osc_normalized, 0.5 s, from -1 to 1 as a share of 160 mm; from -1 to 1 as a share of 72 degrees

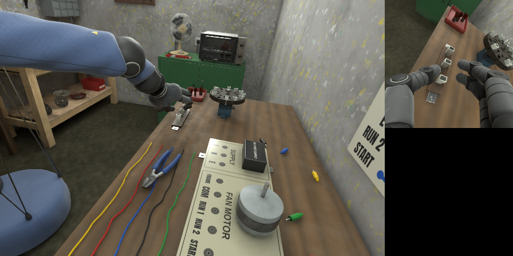R 845 -455 82, 55 58 -60, 83 -35 43, 32, tips 0 -28 177, 15 26 178, -15 26 178. Base. Camera 597 -1157 407, 36 79 -49, 93 -37 8

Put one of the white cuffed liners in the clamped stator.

[-0.004, 0.001, -0.010, 0.000, 0.000, 0.000, 0.58, 0.000, 0.000, 0.000, 0.000, 0.000, 0.000, 0.000, 0.000, 0.000, 0.000, 0.000, 0.000]
